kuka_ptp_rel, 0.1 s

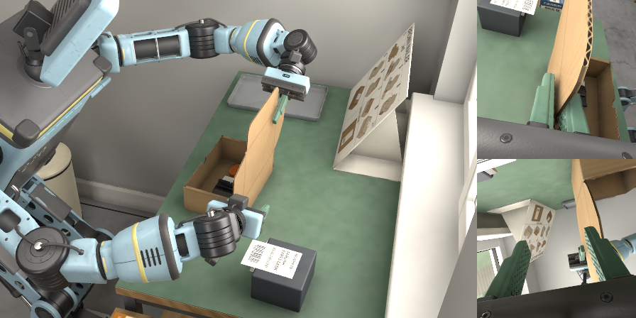R joints 116 25 -70 59 -48 67 -65, 673 -47 158, 1 91 -42, -100 2 1, 59. L joints 124 44 -75 61 140 -85 -70, 631 222 207, -5 -86 -50, -100 3 4, 7. Torso joints 286. Base. Camera 980 -960 1046, -27 74 -62, 93 36 2

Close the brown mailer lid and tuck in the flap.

R: PTP_REL {A1 0.02, A2 -1.04, A3 -0.18, A4 -0.29, A5 -0.27, A6 -0.71, A7 0.32}
L: PTP_REL {A1 -0.11, A2 0.02, A3 0.05, A4 0.12, A5 -0.07, A6 0.08, A7 0.03}
L: GRIP(0.2)
